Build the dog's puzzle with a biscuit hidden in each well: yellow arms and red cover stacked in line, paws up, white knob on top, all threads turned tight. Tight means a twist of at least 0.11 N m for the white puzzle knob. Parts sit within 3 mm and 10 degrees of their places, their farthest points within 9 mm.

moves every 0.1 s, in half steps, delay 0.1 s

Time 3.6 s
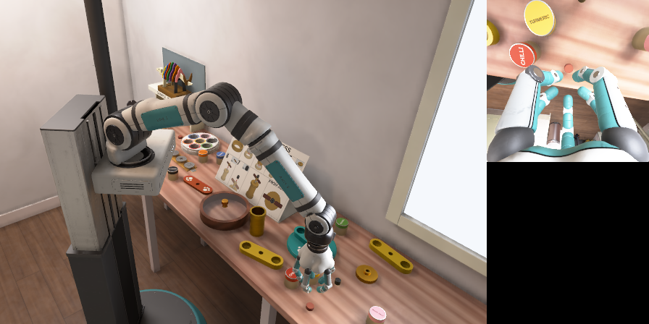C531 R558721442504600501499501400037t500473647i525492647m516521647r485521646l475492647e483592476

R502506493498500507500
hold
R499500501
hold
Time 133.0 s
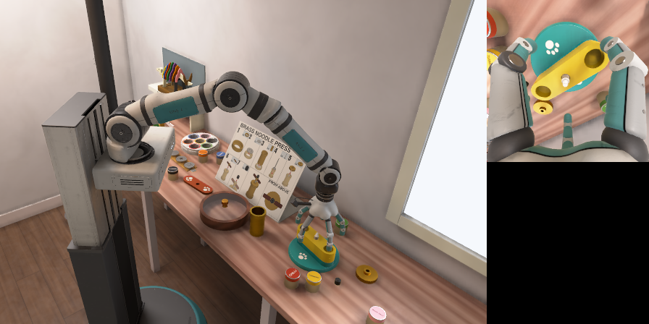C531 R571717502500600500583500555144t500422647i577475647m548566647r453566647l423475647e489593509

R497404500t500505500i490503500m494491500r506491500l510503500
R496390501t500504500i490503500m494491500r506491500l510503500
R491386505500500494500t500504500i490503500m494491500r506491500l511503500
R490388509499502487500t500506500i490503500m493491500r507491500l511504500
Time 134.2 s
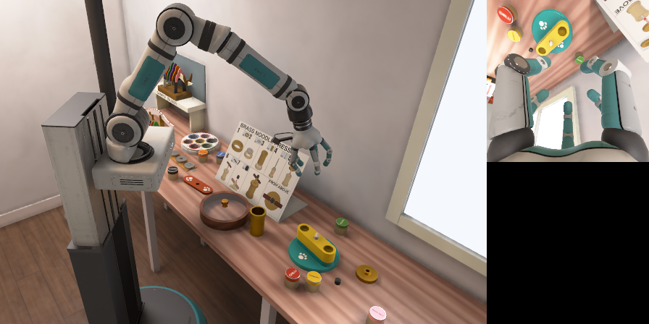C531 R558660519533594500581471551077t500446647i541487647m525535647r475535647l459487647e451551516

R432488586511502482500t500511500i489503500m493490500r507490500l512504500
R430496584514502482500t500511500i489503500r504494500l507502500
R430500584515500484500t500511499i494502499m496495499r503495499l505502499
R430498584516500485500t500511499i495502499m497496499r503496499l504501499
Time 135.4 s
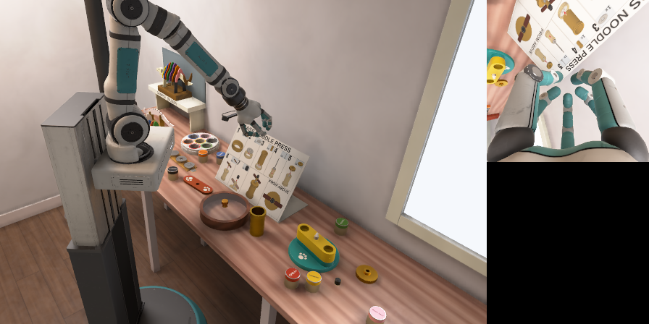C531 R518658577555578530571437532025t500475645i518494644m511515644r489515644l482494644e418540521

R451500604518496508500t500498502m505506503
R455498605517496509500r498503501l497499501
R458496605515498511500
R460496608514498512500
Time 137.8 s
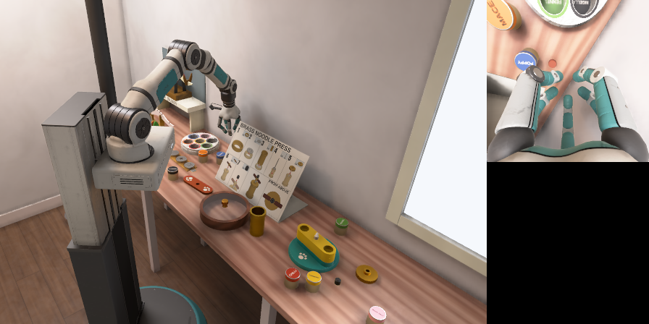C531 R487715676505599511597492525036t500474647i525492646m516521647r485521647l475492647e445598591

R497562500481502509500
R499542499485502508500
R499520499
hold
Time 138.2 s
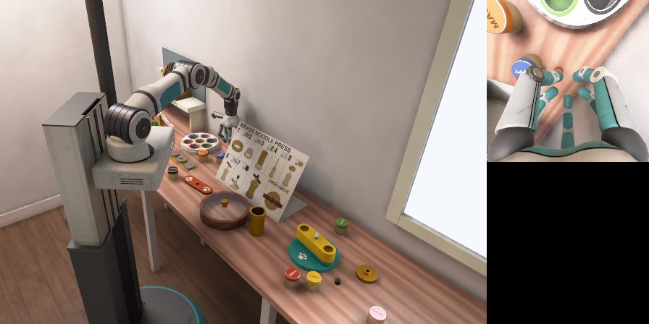C531 R486725676500600500597500524036t500474647i525492646m516521647r485521647l475492647e447612594

hold
hold
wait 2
R497498497
R498510491
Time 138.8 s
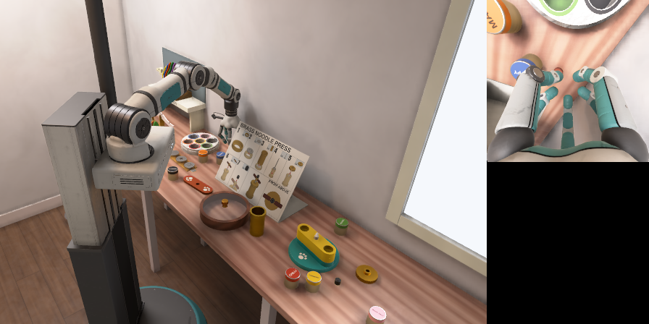C531 R486725676500600500597500524036t500474647i525492646m516521647r485521647l475492647e447613594

R498532486500502500500
R498550477500504500500
R499560472500504500500
R498556474500504500500
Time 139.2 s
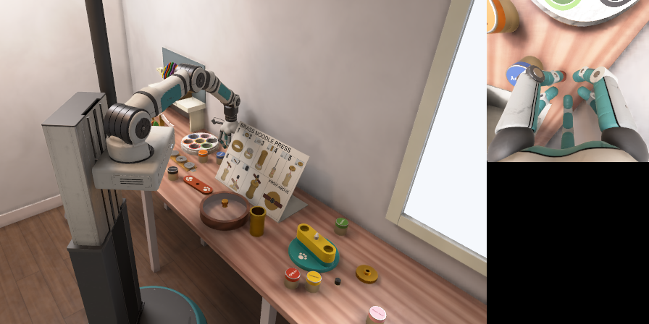C531 R486733673500600500598500522036t500474647i525492646m516521647r485521647l475492647e448615595

R498544480
R498530486
R498520491
R499510496
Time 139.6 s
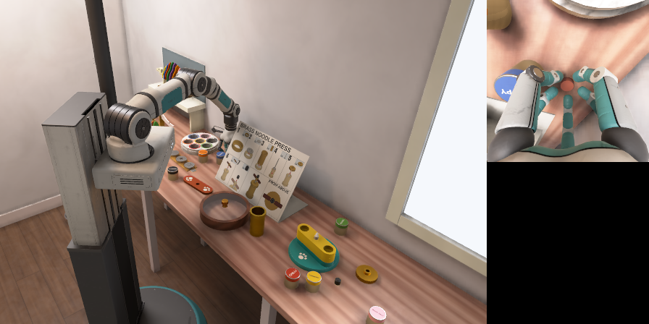C531 R486742669500600500598500521036t500474647i525492646m516521647r485521647l475492647e449620595

R499502499
R499498499
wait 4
R499496496
hold
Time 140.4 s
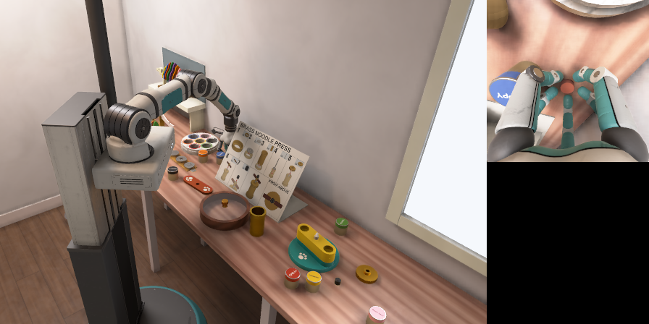C531 R486744669500600500598500521036t500474647i525492646m516521647r485521647l475492647e449621595

hold
hold
Rt500504500i497501500m498497500r502497500l504501500
Rt500505500i494502500m497496500r503496500l505502500
Rt500505500i495501500m497496500r503496500l505502500
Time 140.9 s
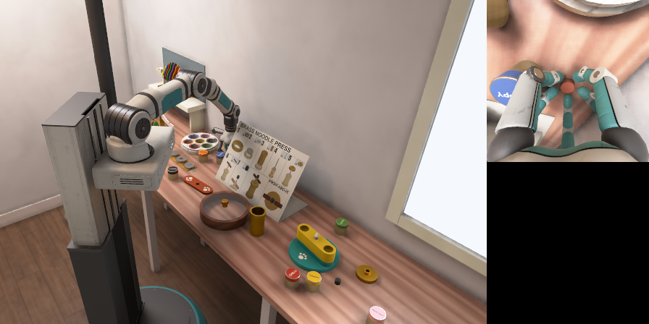C531 R487744669500600500598500521033t500475647i524493647m515520647r485520647l477492647e449621595

Rt500505500i495501500m497496500r503495500l505502500
Rt500505500i495501500m497496500r503495500l505501500
Rt500502499i497501499m498498499r502497499l503501499
Rt500502499i497501498m498497498r502498498l503501498
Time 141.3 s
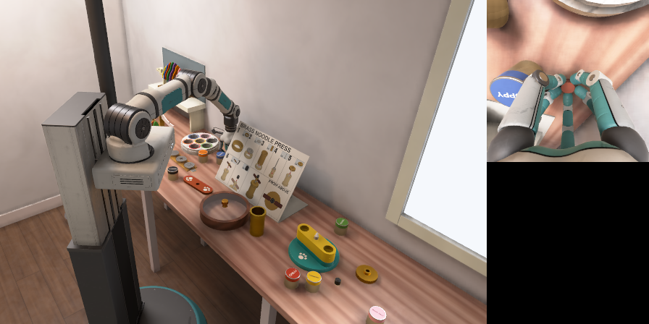C531 R487744669500600500598500521022t500481647i518494647m512516647r489515647l482494647e449621595

Ri498501499
R499492499m499498499
R499484499
R497468497
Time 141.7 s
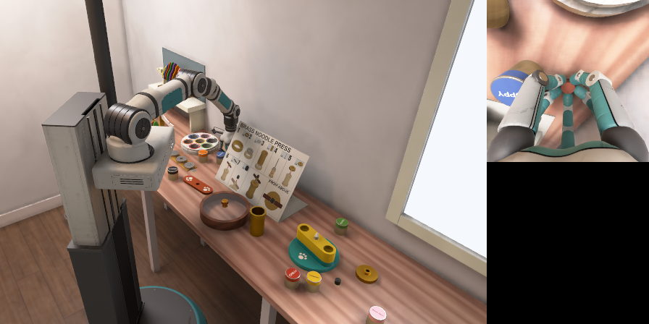C531 R487743669500600500598500521021t500481646i518494646m512515646r489515646l483494646e449621595

R497448497
R499424499501500499500r500498500
R499404496504500496500
R499390493510500493500
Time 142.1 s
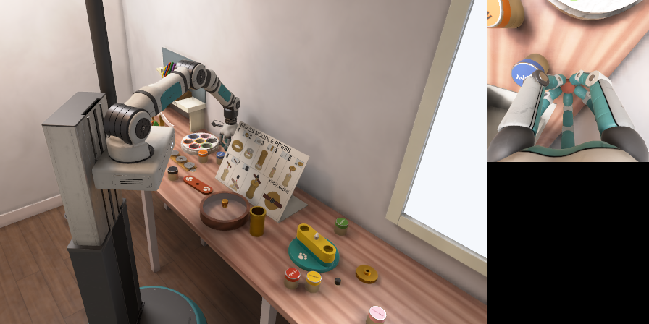C531 R487728669501600502598499521021t500481646i518494647m512515646r489515646l482494646e448607593

R499386490515500492500
R501386489515498492500
R502386487515498492500
R504386486515500492500
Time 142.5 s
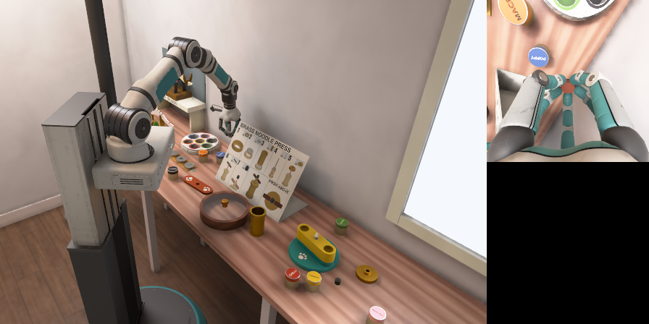C531 R487704667507599513597490521021t500481646i518494646m512515646r489515647l482494646e444584584

R505388482515500492500
R507388478515500492500
R508388474512500492500
R512390468512500492500
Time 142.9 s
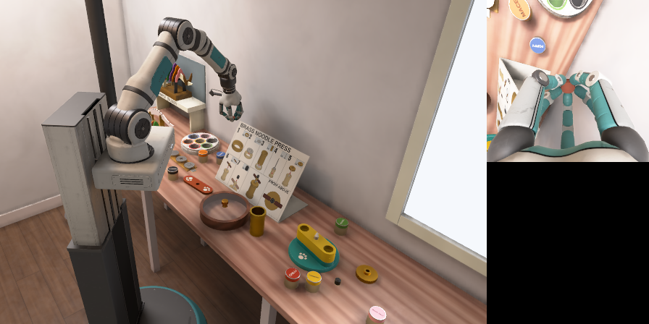C531 R489680664513596523597482519021t500481646i518494646m512515646r489515647l482494646e439567572

R515396460510498491500
R520402450510500491500
R526408442509500489500i498500499m498499499r502499499l502500500
R532424428508500490500
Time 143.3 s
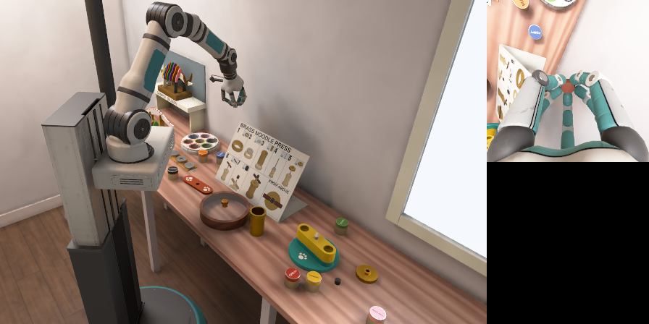C531 R493662656518593530595475518021t500481646i518494646m512515646r489515647l482494646e435557561

R538446414505500490500
R545468403503502489500
R546486399502502487500
R545496398499502487500
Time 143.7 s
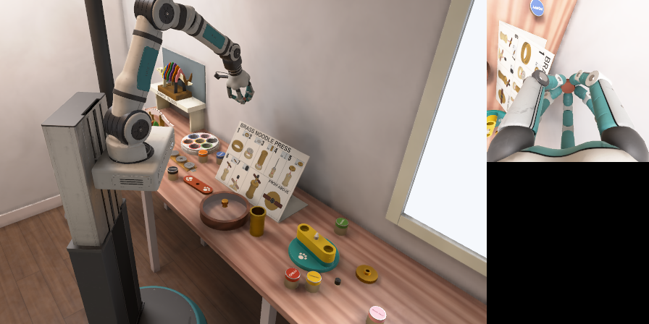C531 R503652635527590534593466516021t500481646i518494646m511515646r489515647l482494647e430547543

R546498396498502489500
R548498398496502490500
R548498398495502488500i498501499r500498499
R545498398493502490500
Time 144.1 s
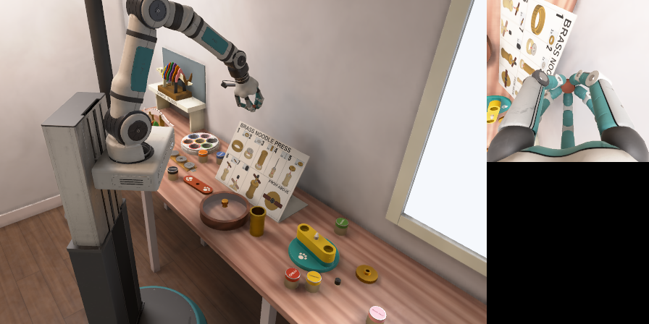C531 R512652616533588533590460516021t500481646i518494646m511515646r489515647l482494647e428544536

R545498398492502491500
R548498398490502492500
R548498398490502492500
R548498398489504494500
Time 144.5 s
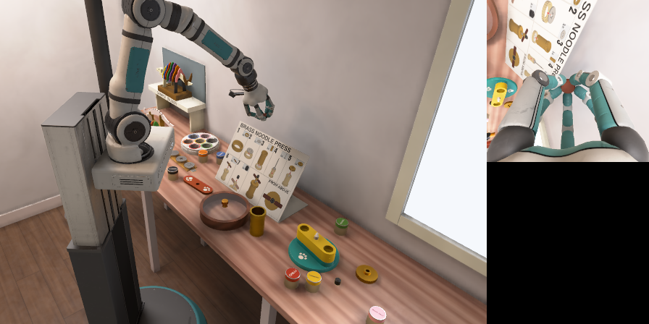C531 R523652594539588527588455518021t500481646i518494646m511515646r488515646l482494647e427543529

R548498398488504495500
R548498398487502498500
R548498398486502499500
R548498398486502502500
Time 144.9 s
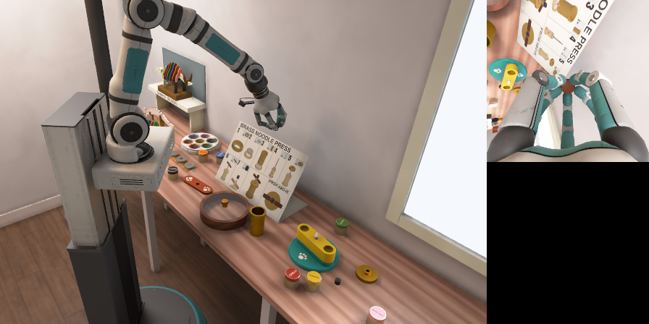C531 R533652573542589520587455520021t500481646i518494646m511515646r488515646l482494647e428542525

R548498398487504504500m500499500r502499499l502502499
R548498398487502504500
R548498398487502506500
R546502399488502508500i498500499m499498499
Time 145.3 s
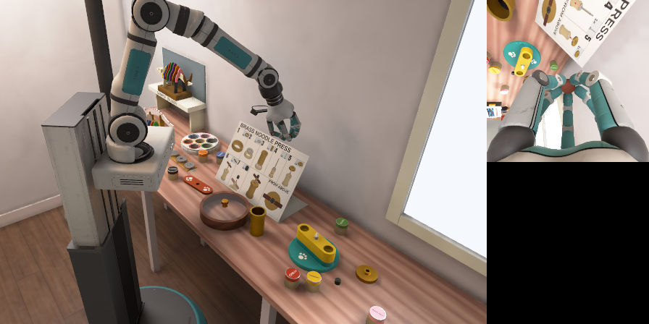C531 R545652548538592510589461523022t500482646i518494646m512516647r489516646l482495647e435544522

R546508399488502508500r501498499
R545522403490502509500l502500498
R542542409492500512500i498501499
R537564421494500514500l502500499
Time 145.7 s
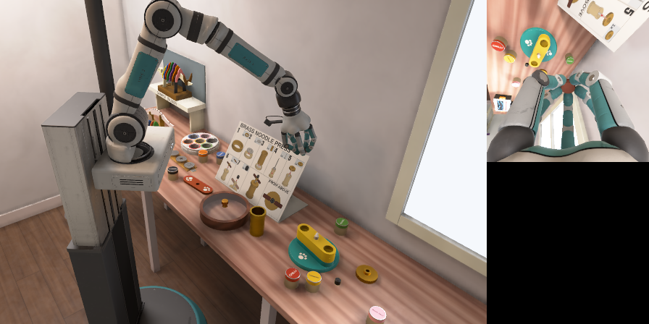C531 R554656530532595503591468525021t500482646i518494646m512515646r489515646l482495646e443547520

R530580432494500514500
R524592449495500515500
R516600461498500515500r500498499
R510604472498500515500m498499499
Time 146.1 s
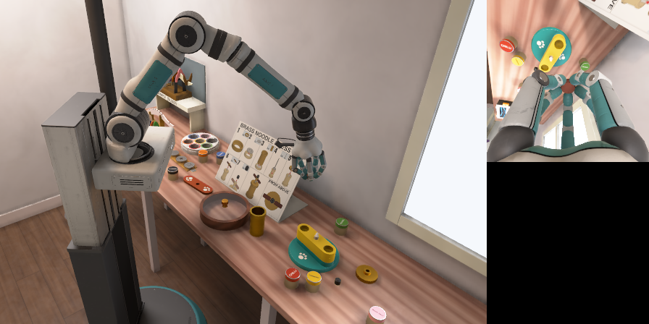C531 R560677516519598500595481526021t500482646i518494646m512515646r489515646l482495646e463559516

R507606481499500514500
R505602488501500516500
R502592493499500517500
R500574497501500516500
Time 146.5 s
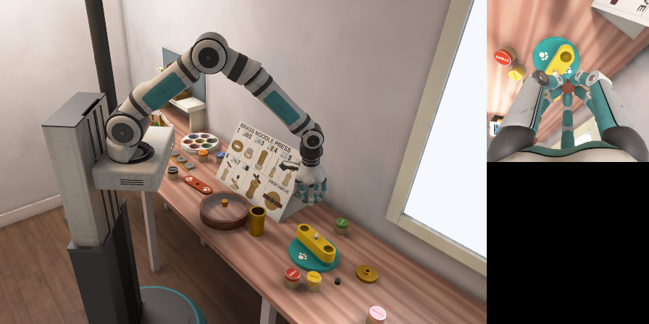C531 R562699513507600500596494526021t500482646i518494646m511516646r488515646l482494647e477573515

R499554499501500513500
R499532499500500508500
hold
R497500500
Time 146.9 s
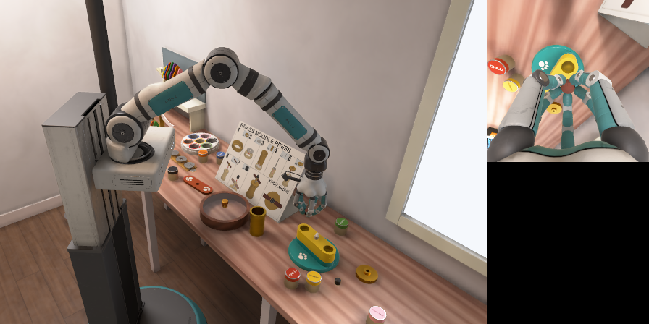C531 R562707514500600500596500526021t500482646i518494646m511516646r488515646l482494647e483580515

hold
hold
R499500499
hold
R497498497m500498500r502499500
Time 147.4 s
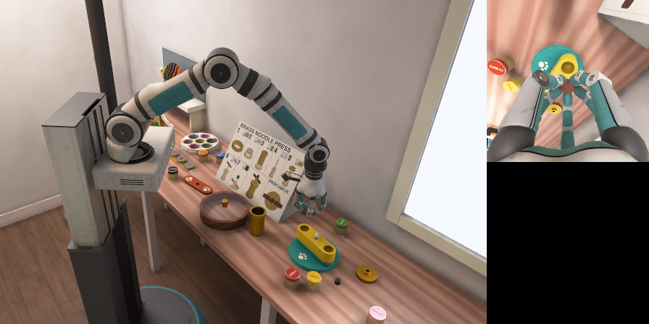C531 R562707514500600500596500526021t500482646i518494646m511516646r488515646l482494647e483580515

hold
R496508498
R497530500
R499548499
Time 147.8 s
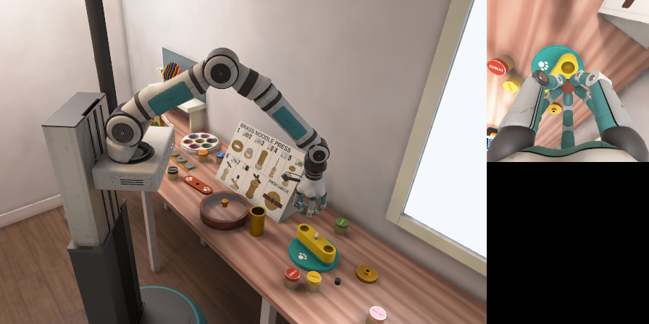C531 R562709514500600500596500526021t500482646i518494646m512515647r489516647l482495647e484581515

R499558499
R499554499
R496542498
R497528500
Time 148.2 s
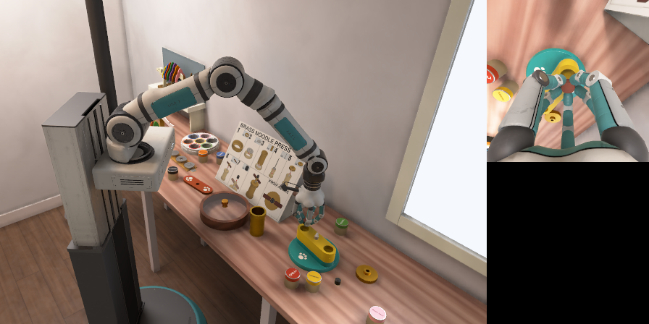C531 R562720514500600500596500526021t500482646i518494646m512515647r489516647l482495647e487588515

R499518499m498499499r500498499
R499510499t500501500i499500500m499499500r500499500l501500500
R497504497t500501500i499500500m501500500r501500500l500501500
R497502497t500499500i501500500m501500500r500501500l499500500
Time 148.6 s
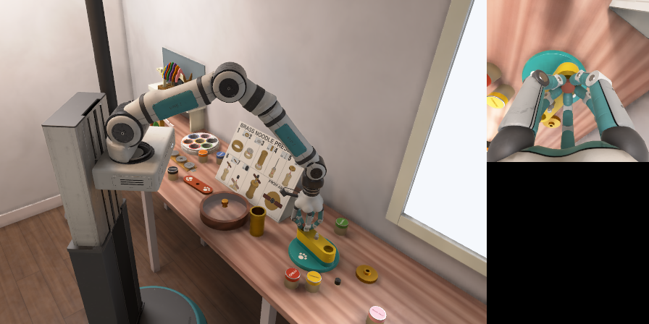C531 R562724514500600500596500526022t500482646i518494646m511515647r489515647l482494647e488590515

Rm501501500
Rt500498500i502500500r499501500l499499500
Rt500498500i502499500m501502500r499502500l498499500
R497498500t500495500i505498500m503504500r497504500l495498500
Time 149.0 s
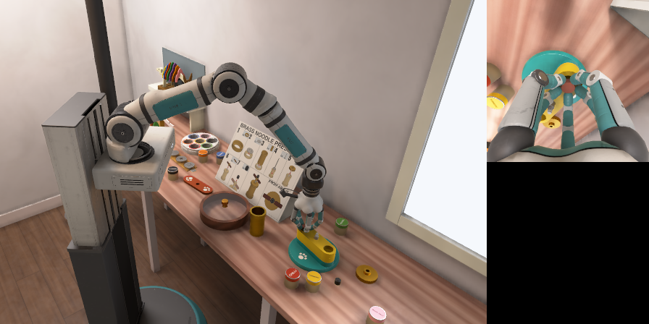C531 R562725514500600500596500526024t500480647i519494647m513516647r489517647l481494647e489590515

Rt500492500i508497500m505507500r495507500l492497500
R499492499t500492500r495506500l492497500
R499480499
R499478499
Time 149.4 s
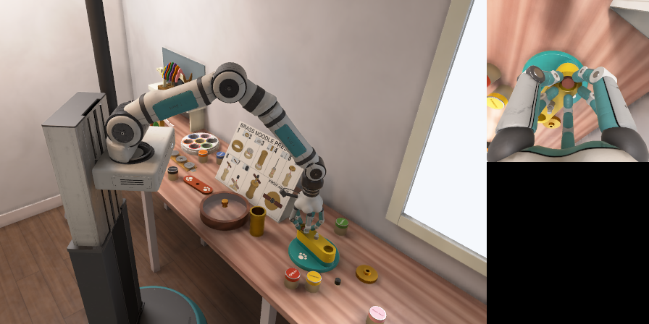C531 R562724514500600500596500526038t500473647i526492646m516522647r485522647l475492647e488590515

R499484499
R496492498i501500500
hold
R499498499
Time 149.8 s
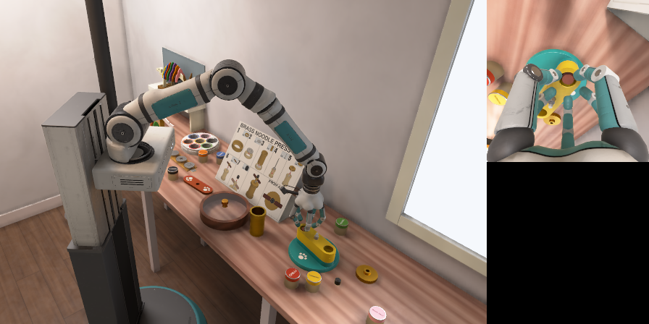C531 R562721514500600500596500526042t500471647i528491647m518523647r483524647l472491647e487588515

hold
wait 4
R496500498
hold
hold
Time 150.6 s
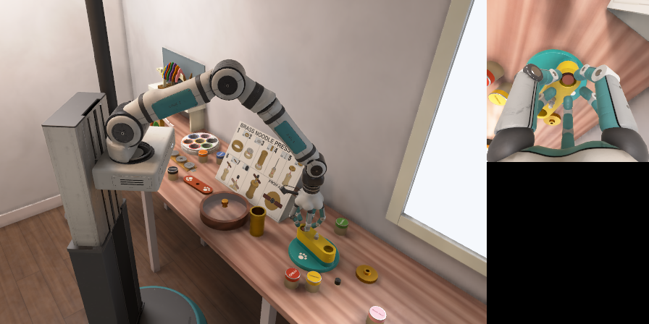C531 R561721514500600500596500526042t500471647i528491647m518523647r483524647l472491647e487588515

hold
R499482499t500503500i497501500m498498500r501498500l503501500
R497466500500498500500t500502499i497501499m497497498r502497498l503501499
R484450509500496500500t500501500i499500500m498498500r501498500l501500500
R469444522500492500500t500501500i498501499m498498499r502498499l502501499
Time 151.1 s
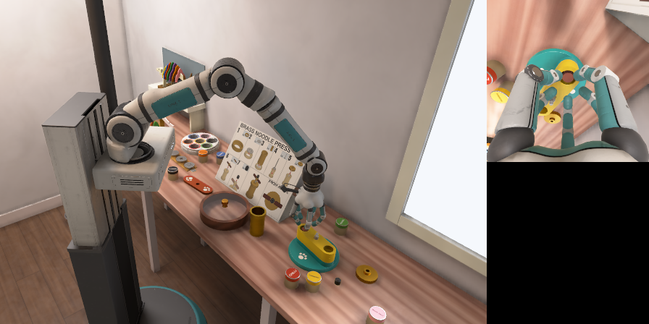C531 R561717514500600500596500527038t500473646i526492646m516521646r484522646l474492646e485584515

R445448541501488499500t500501500r501498500
R426462556500486500500t500499500i500500501m499500500r500499500l501500500
R416476565500486500500t500500501i500500501m501501501r499501501
R413484568501486501500
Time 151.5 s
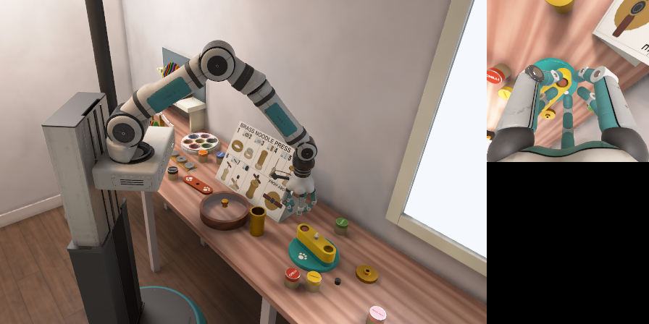C531 R551708522501600500594499534035t500473646i525492646m515520646r485520646l475492646e478574519

R410492568501486501500t500501500m501501500r500501500
R412496566501486501500
R413498568500484500500
R413498568500484500500
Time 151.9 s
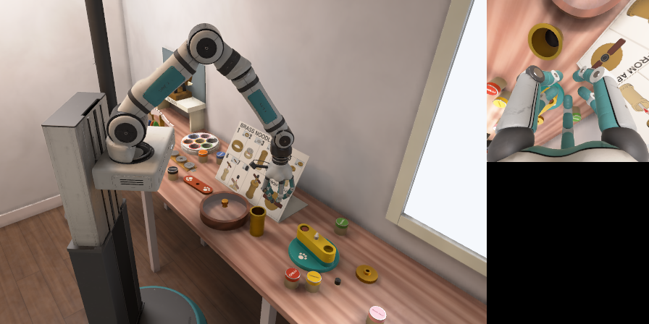C531 R531706539500600500589500545037t500473647i525492647m516522647r485522647l475492646e467563528

R410498568501486501500
R410498568501486501500
R412498566501484501500
R412498566501484501500
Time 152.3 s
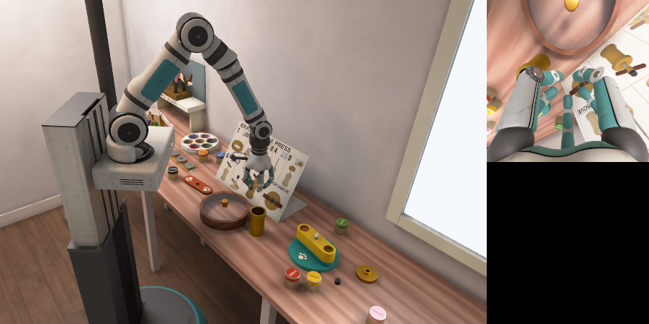C531 R514706552501600500584500554037t500473647i525492647m516522647r485522646l475492646e460559534

R412498566501486501500
R413498568500486500500
R413498568500486500500
R414498569501484501500
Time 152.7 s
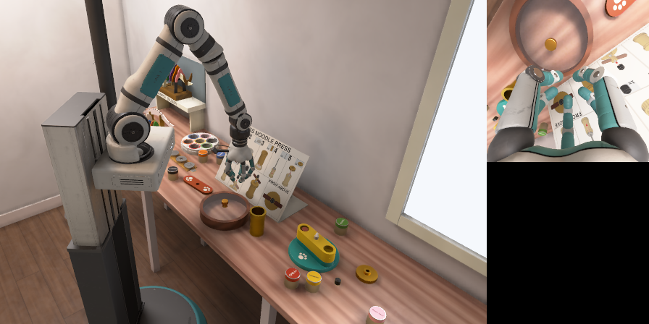C531 R494706569501600499577500564037t500473647i525492647m516522647r485522646l475492646e449555543

R414498569501484501500
R417498572501486501500
R418498576501486501500
R419500578501486501500
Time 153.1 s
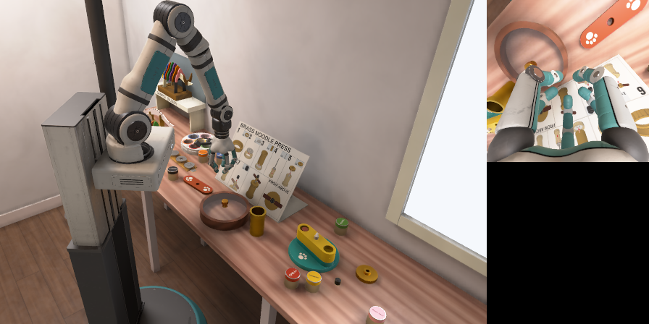C531 R476706584500600499570500572037t500473647i525492647m516522647r485522646l475492646e441554551

R422500578501484501500
R425498581501484501500
R428498584501486501500
R430498584503486500500
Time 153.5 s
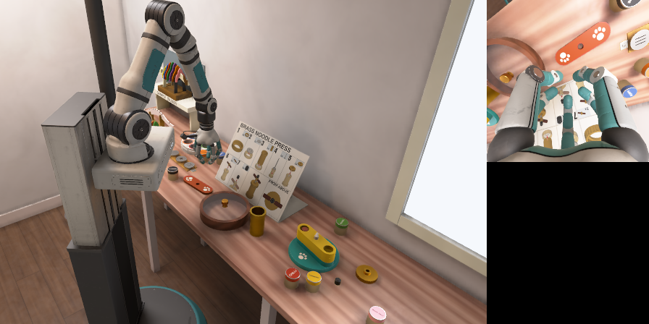C531 R462706599500600499562500578037t500473647i525492647m516522647r485522646l475492646e435555558

R433498587501484501500
R435498589501484501500
R436498590501486501500
R437498589501486501500
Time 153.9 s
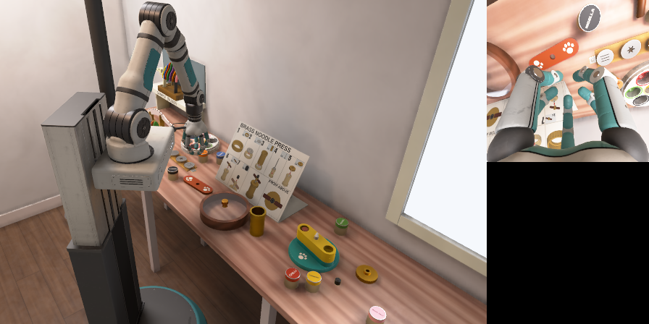C531 R447706618500600499553500585037t500473647i525492647m516522647r485522646l475492646e427558566

R437498589501484501500
R436500587501484501500
R436498587503486500500
R437498589503486500500
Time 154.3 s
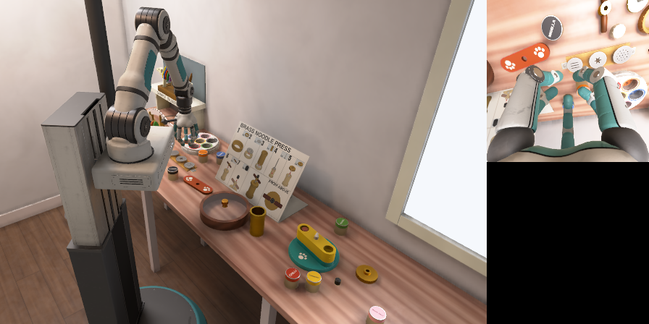C531 R432706640500600500542500591037t500473647i525492647m516522647r485522646l475492646e419565578

R437498589501486501500
R437498589500486500500
R437498589500484500500
R437500589501484501500
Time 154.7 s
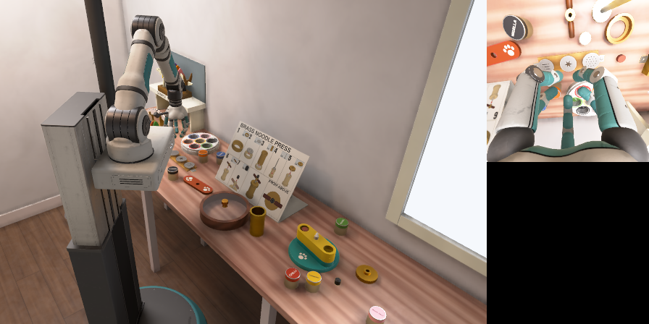C531 R420706657500600500534500594037t500473647i525492647m516522647r485522646l475492646e414572584

R437506589501486501500
R439514587503486500500
R440528583503484500500
R445542576501484501500
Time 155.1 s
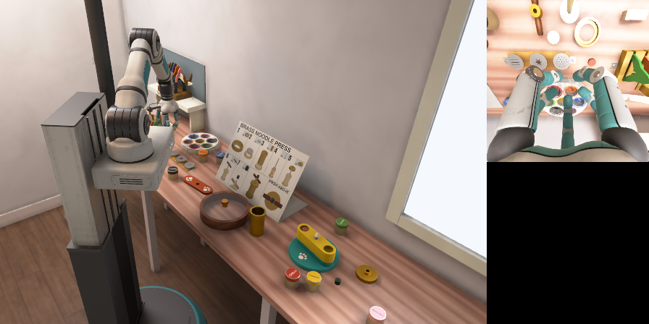C531 R405709679500600500521500598037t500473647i525492647m516522647r485522646l475492646e406590596

R459556556501486501500
R474562537503486500500
R488554516503488500500
R498540504501490501500
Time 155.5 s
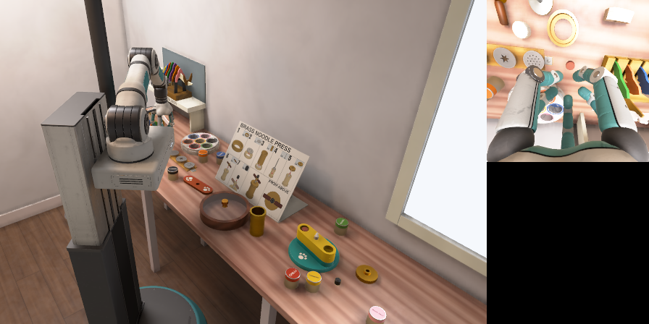C531 R397719690500600500512500599037t500473647i525492647m516522647r485522646l475492646e403605601

R501522499
R503508497
R503500497501500499500
hold
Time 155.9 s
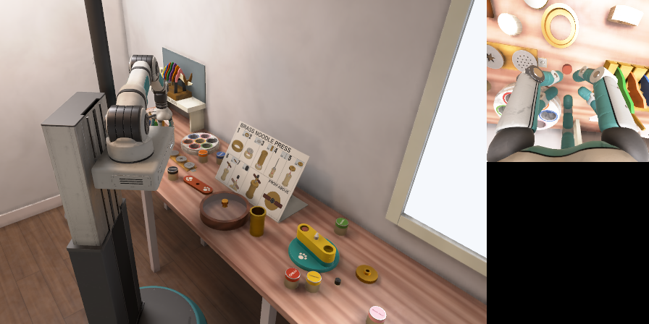C531 R397725691500600500507500600037t500473647i525492647m516522647r485522646l475492646e403610603

hold
R500498497
hold
R502498496
R504498496
hold
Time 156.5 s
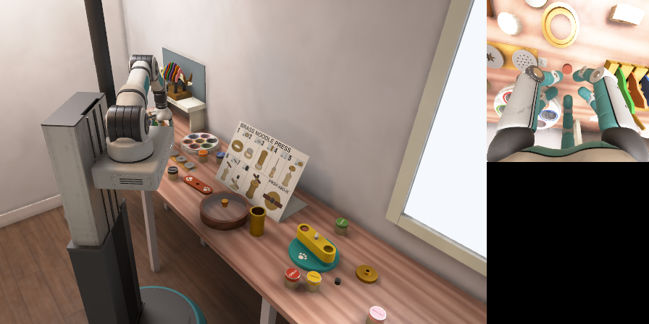C531 R397726691500600500507500600037t500473647i525492647m516522647r485522646l475492646e403610603

hold
hold
R500520497
R502542496
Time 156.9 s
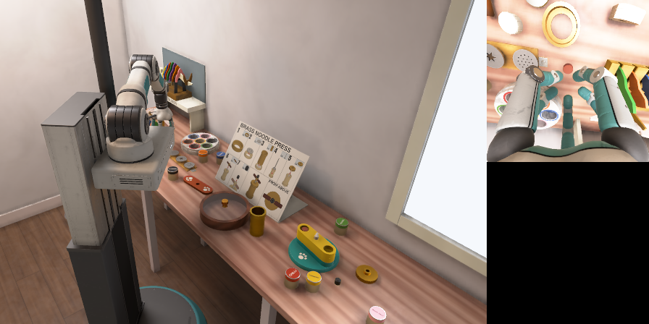C531 R397727691500600500507500600037t500473647i525492647m516522647r485522646l475492646e403611603

R503560497
R503560500
R502552496
R502536496
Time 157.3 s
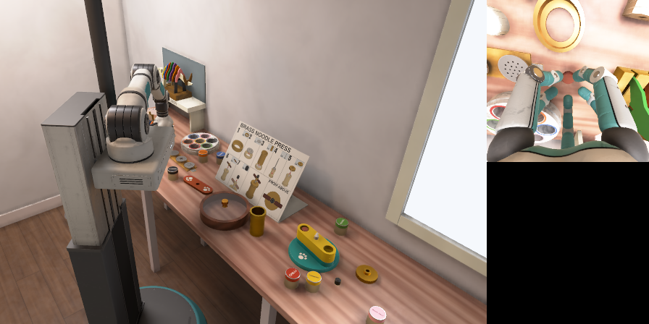C531 R398738691500600500507500600037t500473647i525492647m516522647r485522646l475492646e403619604

R502524496
R500516497
hold
hold
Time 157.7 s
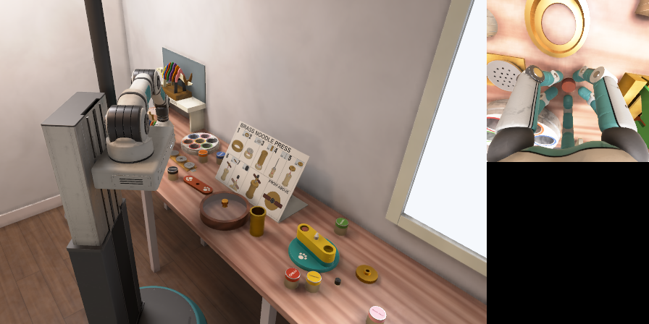C531 R397744691500600500507500600037t500473647i525492647m516522647r485522646l475492646e403625604

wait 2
Rt500503500i496501500m498497500r502497500l503501500
Rt500507500i495501500m496494500r503496500l506502500
Rt500505500i495502500m497496500
Rt500505500i495502500m497496500r503496500
